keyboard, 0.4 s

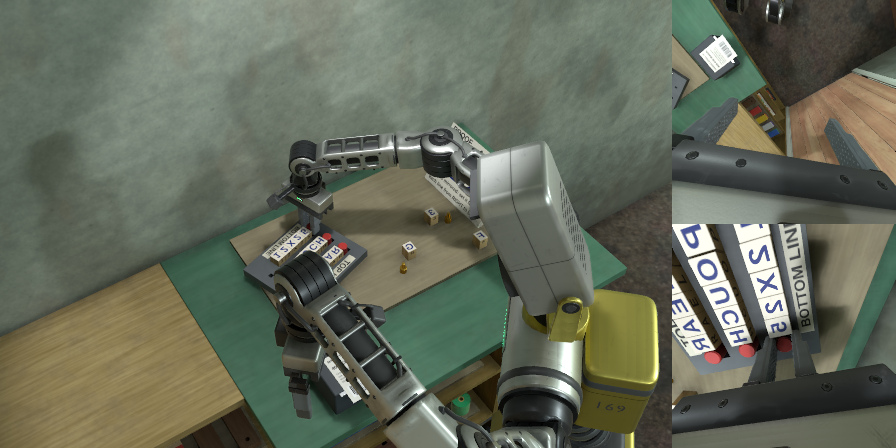R -115 1398 1277, 0 100 0, -77 0 64, 19. L -70 1005 635, 0 100 0, -23 0 -97, 110. Base. Camera 1453, -3 74 67, 100 4 0

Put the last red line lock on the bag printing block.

R> f1 x19
